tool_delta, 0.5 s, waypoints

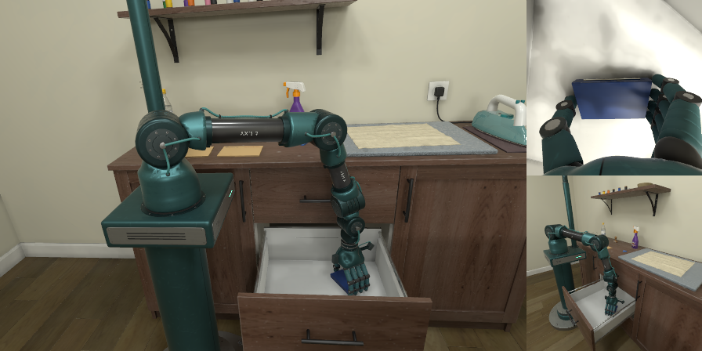R 266 851 977, 0 100 1, 41 1 -91, 112, tips 0 -68 144, 35 62 146, 12 62 146, -12 62 146, -35 62 146. Camera 1209, -2 39 92, 100 6 0

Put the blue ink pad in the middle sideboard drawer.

R487506450500505500514t500495500i500510500m500509501r500511500l500510500
